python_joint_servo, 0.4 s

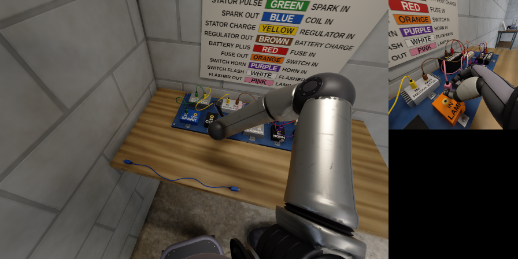R joints 120 34 22 108 46 78 29, 554 -310 100, 79 -19 -59, -22 -97 2, 4, tips 13 27 105, 13 50 105, 6 37 55, -9 35 49. Torso joints 800. Base. Head -14 52. Camera 125 -20 616, 60 -15 -78, -25 -97 0
arm.servo_j([2.091, 0.588, 0.391, 1.886, 0.809, 1.369, 0.505])
arm.gripper.move(0.004)
arm.move_thumb(0.013, 0.027, 0.105)
arm.move_index(0.013, 0.050, 0.105)
arm.move_middle(0.006, 0.037, 0.055)
arm.move_ring(-0.009, 0.035, 0.049)
torso.move(0.800)
base.move(0.000, 0.000, 0.000)
head.move(-0.248, 0.899)

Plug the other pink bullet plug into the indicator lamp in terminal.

arm.servo_j([2.045, 0.574, 0.399, 1.801, 0.803, 1.337, 0.505])
arm.gripper.move(0.000)
arm.move_thumb(0.014, 0.034, 0.102)
arm.move_index(0.014, 0.045, 0.104)
arm.move_middle(0.006, 0.038, 0.054)
arm.move_ring(-0.009, 0.036, 0.048)
